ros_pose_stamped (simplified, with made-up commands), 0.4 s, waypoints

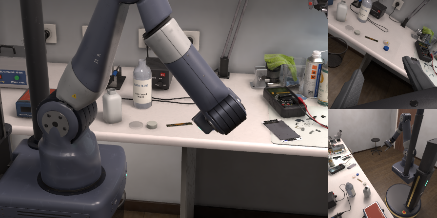R 382 145 274, -17 91 -38, 66 40 64, 64. Camera 422 -1083 862, -11 89 -44, 99 13 1
pose: {position: {x: 0.3819, y: 0.1449, z: 0.2741}, orientation: {x: -0.255, y: -0.792, z: -0.487, w: 0.266}}
gripper: {position: 0.0638}

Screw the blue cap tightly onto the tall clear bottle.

pose: {position: {x: 0.3785, y: 0.2247, z: 0.2359}, orientation: {x: -0.011, y: -0.892, z: -0.416, w: 0.175}}
